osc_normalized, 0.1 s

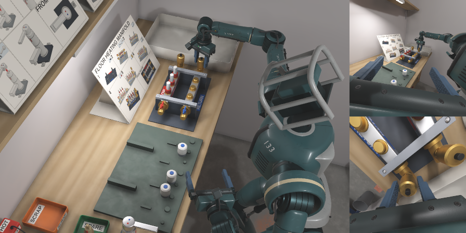R 327 -615 916, 0 -1 -100, 79 -61 0, 44. L 321 160 1113, 23 -97 -7, -97 -22 -12, 110. Base. Camera 431 952 2241, 0 -68 -74, -100 -5 4

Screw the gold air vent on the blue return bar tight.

[0.000, 0.000, 0.000, 0.006, 0.002, 0.328, 0.20, 0.000, 0.000, 0.000, 0.000, 0.000, 0.000, -1.00, 0.000, 0.000, 0.000]
